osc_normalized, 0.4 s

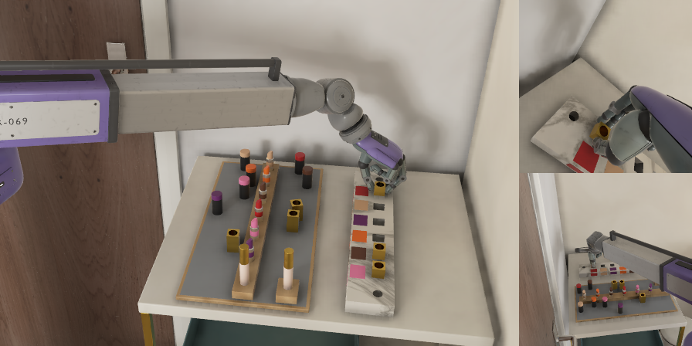R 695 583 866, 0 0 -100, 97 24 0, 19, tips 14 30 122, 24 64 123, 6 64 123, -8 28 65, -17 31 56. Base. Camera 874 -530 1619, -31 77 -55, 93 37 0

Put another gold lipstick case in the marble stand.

[-0.003, 0.000, 0.044, 0.000, 0.000, 0.000, 0.50, 0.000, -0.026, 0.001, 0.000, 0.031, 0.002, 0.001, 0.028, 0.002, 0.005, -0.001, 0.004, 0.000, 0.000, 0.000, 0.000, 0.000, 0.000]
